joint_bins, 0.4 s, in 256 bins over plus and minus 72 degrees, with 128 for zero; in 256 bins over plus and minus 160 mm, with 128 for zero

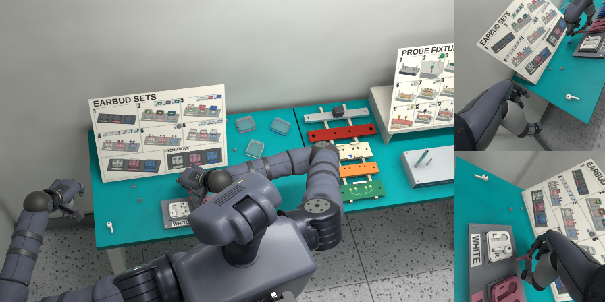R joints 55 36 -90 118 21 -68 55, 442 -45 42, 7 -11 -99, 83 56 0, 5, tips 17 31 106, 18 60 108, 6 43 70, -10 41 63, -21 40 57. L joints 23 69 -31 110 80 -55 -16, 482 310 127, 0 -1 -100, -74 67 -1, 40, tips 15 -9 124, 15 -85 125, 6 -43 74, -10 -40 66, -21 -39 60. Torso joints 732. Base. Camera -299 273 1659, 44 -26 -86, -39 -92 7

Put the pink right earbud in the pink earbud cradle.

124 145 123 146 118 128 124 9 128 128 128 128 128 128 128 128 128 128 128 128 128 128 128 128 128 128 128 128 128 128 108 128 128 128 128 128 128 128 128 128 128 128 128 128 128 128 128 128 128 128
